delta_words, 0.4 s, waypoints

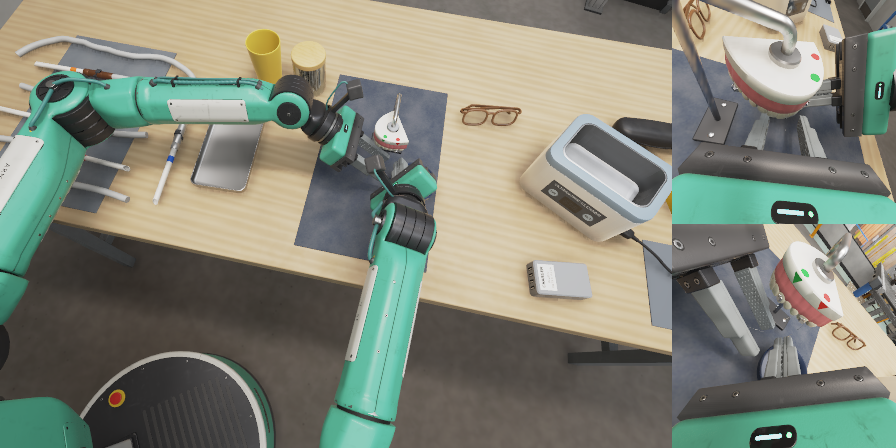R 138 603 361, 12 52 84, 69 -66 31, 1. L 99 606 365, 79 55 -26, -21 -15 -97, 38. Camera 1461, 2 93 37, 100 -2 0

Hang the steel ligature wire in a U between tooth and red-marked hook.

R right 0 tipaway 0 open 3 L left 21 up 15 away 5 open 2
